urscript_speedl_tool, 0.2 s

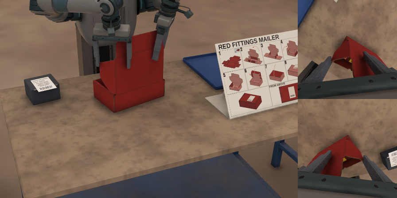R -132 709 1543, -1 98 20, -100 -3 8, 108. L 46 710 1669, -18 98 7, -25 3 -97, 109. Base. Camera 917, 0 49 87, 100 -1 0

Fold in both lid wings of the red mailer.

speedl(in_tool([-0.054, -0.051, 0.016, 0.21, -0.32, 0.72]), a=5) # right
rq_move(69) # right
speedl(in_tool([-0.053, 0.050, 0.017, -0.20, -0.34, -0.75]), a=5) # left
rq_move(71) # left
set_base([0.000, 0.000, 0.00])
